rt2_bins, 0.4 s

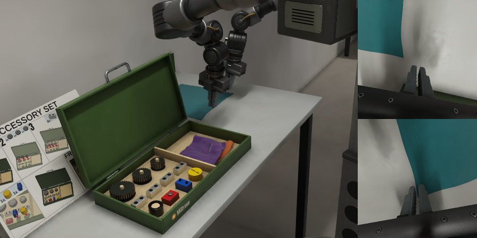R 599 -76 56, 19 10 -98, 95 22 20, 7. L 476 126 85, 15 1 -99, -97 -18 -15, 6. Base. Camera -640 1110 795, 72 -53 -46, -62 -78 -9

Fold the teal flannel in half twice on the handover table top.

0 138 135 120 122 116 125 254 182 122 101 133 114 134 255 128 128 128
